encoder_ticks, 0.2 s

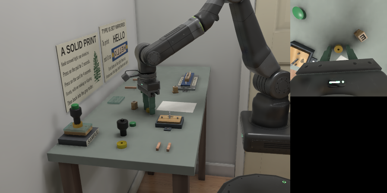R joints -29 37 80 0 63 -7, 542 197 14, 0 0 -100, 59 -81 0, 48. Torso joints 295. Base. Camera 289 1219 441, 24 -91 -33, -97 -23 -6
1714,2469,2963,2050,2760,1968,48,295,0,0,2048

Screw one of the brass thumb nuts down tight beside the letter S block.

1714,2470,2962,2049,2761,1968,21,295,0,0,2048
